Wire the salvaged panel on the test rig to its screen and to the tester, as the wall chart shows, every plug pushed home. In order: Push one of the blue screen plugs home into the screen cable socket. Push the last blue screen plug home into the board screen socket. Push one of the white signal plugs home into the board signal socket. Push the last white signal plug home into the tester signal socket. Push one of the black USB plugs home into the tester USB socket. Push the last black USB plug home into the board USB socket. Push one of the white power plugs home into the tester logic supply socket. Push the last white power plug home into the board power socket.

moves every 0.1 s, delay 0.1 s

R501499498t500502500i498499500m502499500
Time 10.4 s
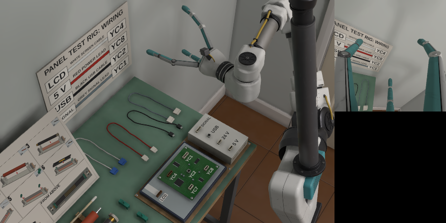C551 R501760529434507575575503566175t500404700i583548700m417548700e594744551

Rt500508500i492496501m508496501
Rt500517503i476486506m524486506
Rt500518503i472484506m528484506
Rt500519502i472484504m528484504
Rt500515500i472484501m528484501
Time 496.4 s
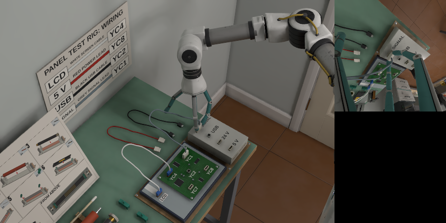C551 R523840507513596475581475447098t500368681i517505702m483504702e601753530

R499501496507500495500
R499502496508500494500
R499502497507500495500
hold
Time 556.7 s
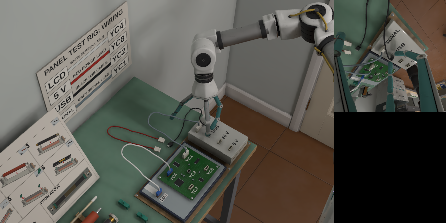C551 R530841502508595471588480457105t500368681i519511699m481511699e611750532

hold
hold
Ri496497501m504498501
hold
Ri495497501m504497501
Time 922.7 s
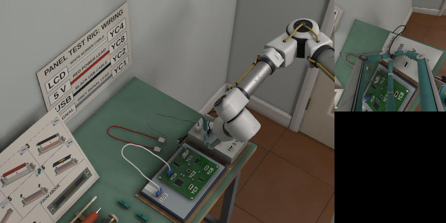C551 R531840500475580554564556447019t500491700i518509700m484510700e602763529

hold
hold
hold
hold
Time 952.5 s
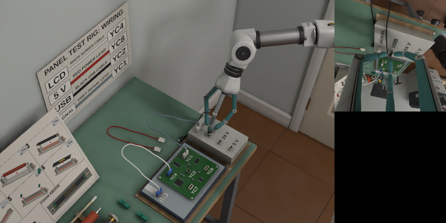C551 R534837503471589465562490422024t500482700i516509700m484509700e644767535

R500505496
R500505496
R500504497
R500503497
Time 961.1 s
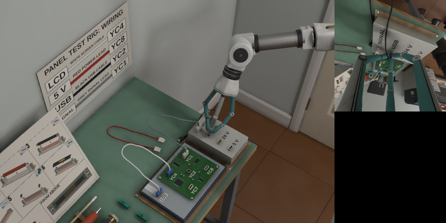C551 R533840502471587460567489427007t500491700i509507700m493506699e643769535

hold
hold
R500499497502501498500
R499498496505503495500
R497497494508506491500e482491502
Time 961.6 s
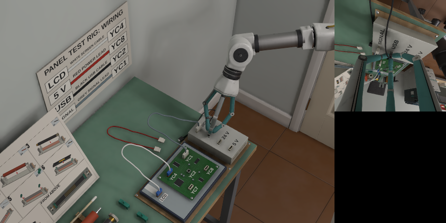C551 R533840502471587461567489426007t500491700i509507700m493506699e642768535

R496497493512509487500e471491501
R495496492514511485500e467488501
R495496491516511485500
R495497492514509488500
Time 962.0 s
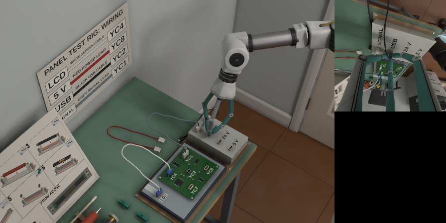C551 R533840501481594473558489419007t500491699i509507700m493506699e633765535

R496498494512507490500
R498498496508505494500
hold
hold
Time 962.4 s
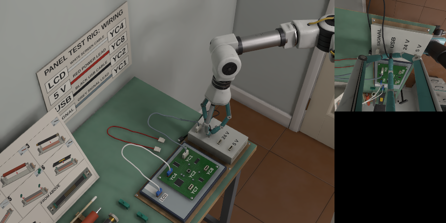C551 R532840500489598486551493414007t500491699i509507700m493506699e625763535

hold
hold
Rt500509497i489492496m508493497
Rt500513495i483489493m513490494
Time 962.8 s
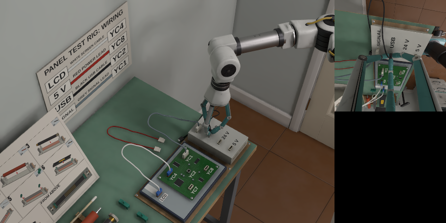C551 R532840500490599487550494414007t500491699i509507700m493506699e625763535

Rt500515495i481488492m516489493
hold
hold
hold
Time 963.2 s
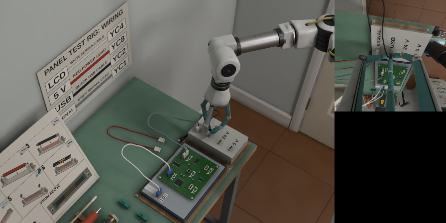C551 R532840500490599487550494414005t500492699i508507700m494505699e625763535

hold
Rt500521491i474483487m523485488
Rt500523490i471481485m526483486
Rt500524490
Ri471481484m526483486
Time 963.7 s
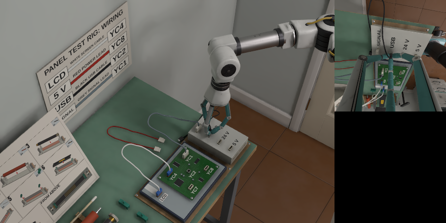C551 R532840500490599487550494414004t500493699i508507700m495505699e625763535

Rt500523490
hold
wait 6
R499499498501503497500
R498498498501505494500
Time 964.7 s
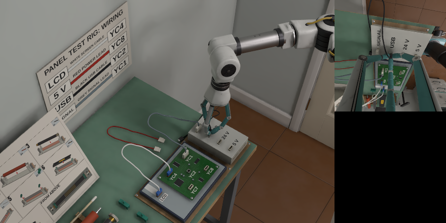C551 R532840500490599487550494414004t500493699i508507700m495505699e624763535

hold
R498499498501503496500
R500499498
hold
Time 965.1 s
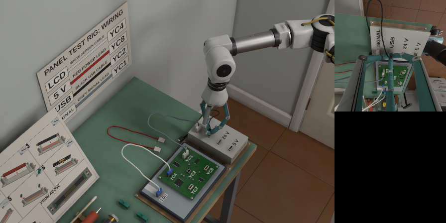C551 R532840500494599488546492411004t500493699i508507699m495505698e621763534

hold
hold
hold
hold
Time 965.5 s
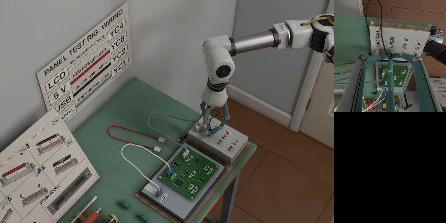C551 R532840500495599488546492411004t500493699i508507699m495505698e621763534

hold
R500500498
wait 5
R501500498
hold
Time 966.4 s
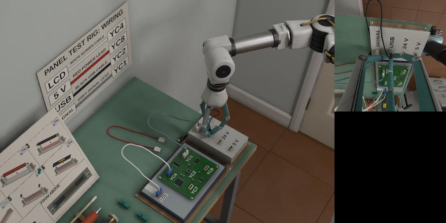C551 R532840500495599488546492411004t500493699i508507699m495505698e620763534

hold
Rt500526488i467478482m529481483
R500500499t500529486i464476478m533479480
Rt500532484i460474475m536477477
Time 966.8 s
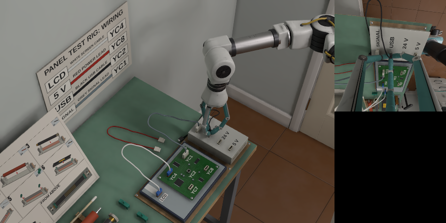C551 R532840500495599488546492411004t500493699i507507699m495505698e620763534

hold
Rt500531485
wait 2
R501500498
hold
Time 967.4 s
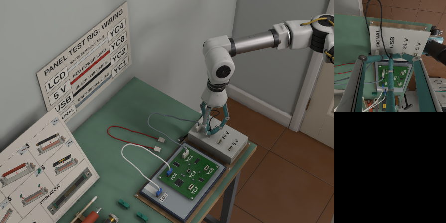C551 R532840500495599488546492411003t500494698i507508699m495505698e620763534

hold
hold
R500500499
hold
hold
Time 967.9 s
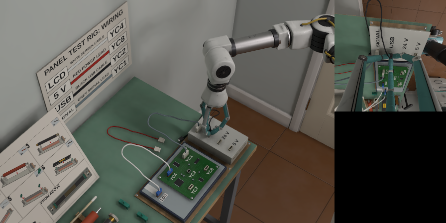C551 R532840500495599488546492411003t500494698i507508699m495505698e620763534

hold
hold
R500500499
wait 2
R499500499
hold
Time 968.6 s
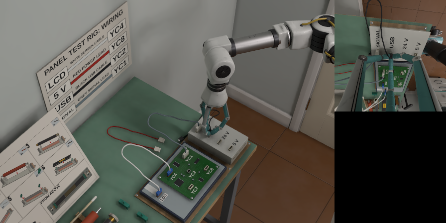C551 R532841500495599488546492411003t500494698i507508699m495505698e620763534

hold
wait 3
R500500500
hold
hold
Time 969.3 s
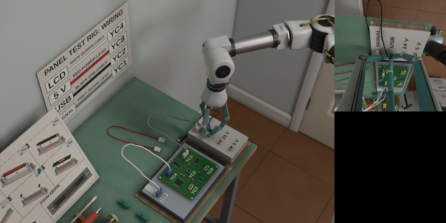C551 R532841500495599488546492411003t500494698i507508699m495505698e620763534

hold
R500500500
hold
hold
hold
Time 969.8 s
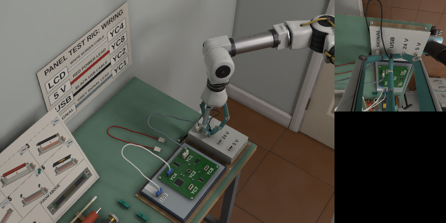C551 R532841500495599488546492411003t500494698i507508699m495505698e620763534

R501500500
hold
hold
R500500500
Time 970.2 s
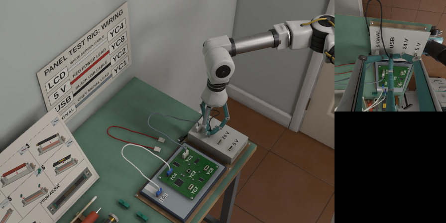C551 R532841500495599488546492411003t500494698i507508699m495505698e621763534

hold
hold
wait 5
R500500498505501499500
R499500496509502498500
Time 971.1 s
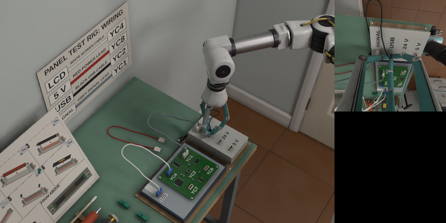C551 R532841500495599488546492411003t500494698i507508699m495505698e620763534

R498500494513502497500
R498500494514502496500
R498500495511501497500
R499500497
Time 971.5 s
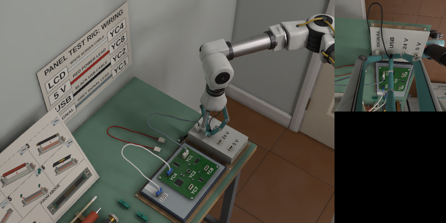C551 R532841500498600500544501410003t500494698i507508699m496505698e614762533

Ri461472476
hold
hold
R500501500
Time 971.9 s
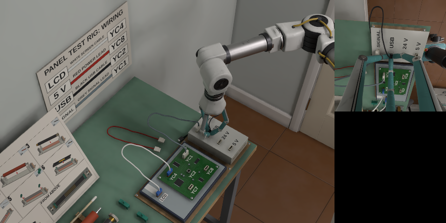C551 R531841499499600504544504410003t500494698i507508699m496505698e613761533

R500502499
hold
hold
hold
R501503499
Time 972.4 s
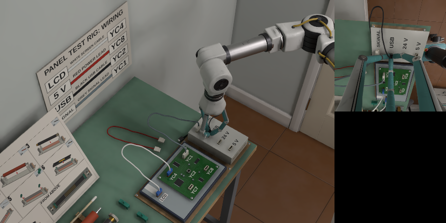C551 R531841499499600504544504410003t500494698i507508699m496505698e613761533

hold
hold
hold
R501503500
R501504500
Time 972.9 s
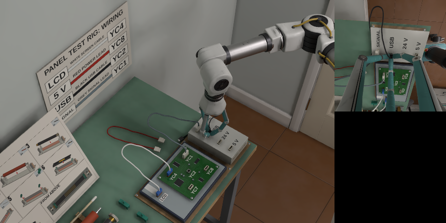C551 R532841499499600504544504410003t500494698i507508699m496505698e613762533

hold
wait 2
R501505499
hold
hold
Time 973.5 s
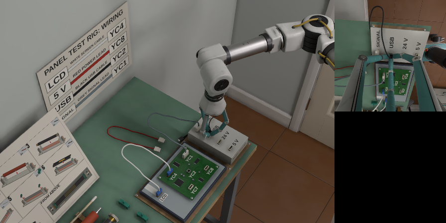C551 R532841499499600504544504410003t500494698i507508699m496505698e613762533

hold
R501505500
hold
R501506500
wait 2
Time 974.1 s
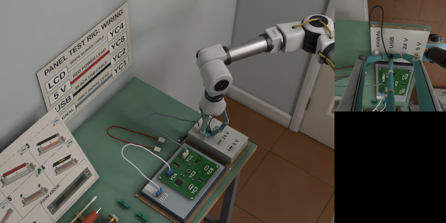C551 R531842499499600504544504410003t500494698i507508699m496505698e613762533

hold
R501506500
hold
hold
R501507500
R501508499
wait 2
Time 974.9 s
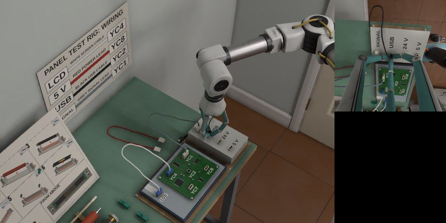C551 R531842499499600504544504410003t500494698i507508699m496505698e613762532

hold
Ri462471476m535478479
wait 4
R501504500
R501503500
R501502500
R501501500
hold
hold
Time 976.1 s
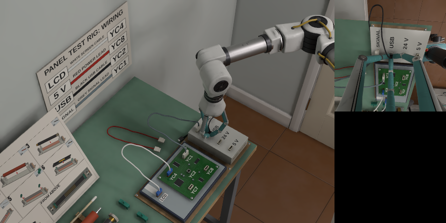C551 R531842499499600504544504410003t500494698i507508699m496505698e612762532

R500499499i461474476m535477478
hold
hold
hold
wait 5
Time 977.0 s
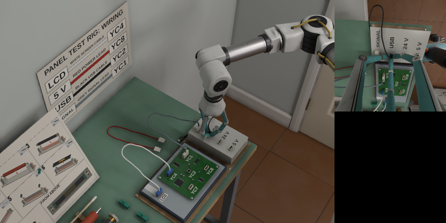C551 R531842499499600504544504410003t500494698i507508699m496505698e612762532

Rt500526488i466476480m530480482
Rt500510495i484487491m513490493
Rt500492500i504498498m494501500
R500499499t500487501i510502500m488505501
Rt500487502i511502501m487506502
Rt500492502i510502502
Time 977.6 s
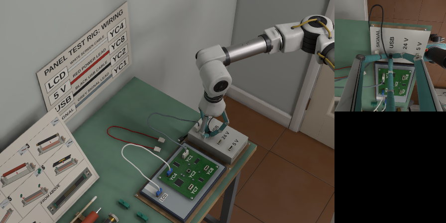C551 R531842499499600504544504410018t500484698i513509699m488507698e612762532

Rt500499501i503501501m497501501
Ri499500500
Rm501499500
hold
hold
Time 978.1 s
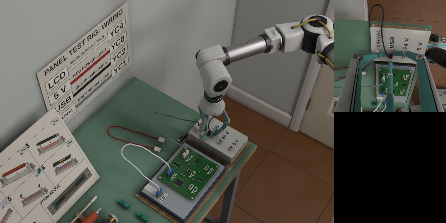C551 R531842499499600504544504410027t500480700i517510700m483510700e612762532

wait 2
R502499499500498500500
R503499499500496500500
R504498500500493500500
R505497500500490500500
R504494499500487500500
